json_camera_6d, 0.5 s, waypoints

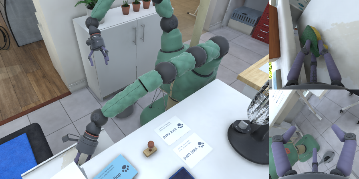R -184 -147 1038, 25 97 -3, -94 24 -23, 102. L -250 343 759, -40 91 -10, -60 -18 78, 25. Camera 1462, 0 -71 -70
{"right": {"position": [-0.184, -0.147, 1.038], "rotation": [0.218, -0.083, -0.972, -0.943, 0.241, -0.231], "gripper": 0.102}, "left": {"position": [-0.250, 0.343, 0.759], "rotation": [-0.687, -0.371, -0.624, -0.605, -0.183, 0.775], "gripper": 0.025}}

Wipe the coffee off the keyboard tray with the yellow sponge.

{"right": {"position": [-0.184, -0.148, 1.039], "rotation": [0.218, -0.083, -0.972, -0.943, 0.239, -0.232], "gripper": 0.102}, "left": {"position": [-0.204, 0.261, 0.824], "rotation": [-0.727, -0.461, -0.508, -0.415, -0.295, 0.861], "gripper": 0.021}}
